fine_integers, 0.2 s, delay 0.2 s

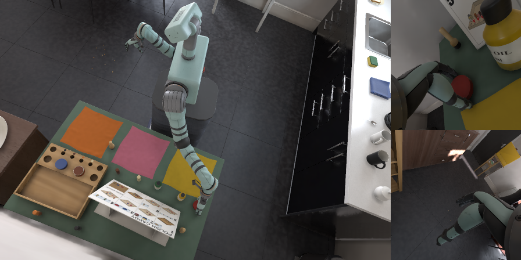R 378 -252 921, -16 0 -99, 99 0 -16, 81, tips 13 -10 103, 18 89 104, 3 90 105. L -241 628 814, 0 0 -100, 2 -100 0, 68, tips 13 1 105, 18 -80 106, 3 -80 106. Base. Camera 4 854 2214, -9 -44 -89, -97 -17 19
37772,-25239,92137,-21409,-21398,1697,8060,1261,-1034,10330,1783,8898,10428,339,8962,10528,-24111,62824,81419,31396,387,3,6772,1251,64,10478,1806,-7954,10566,303,-7983,10554,0,0,0

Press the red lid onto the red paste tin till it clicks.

37757,-25216,92148,-21407,-21397,1695,8060,1258,-1031,10331,1785,8896,10429,337,8960,10529,-24114,62821,81318,31396,392,0,5939,1251,-336,10478,1806,-7554,10566,303,-7483,10554,2,0,0
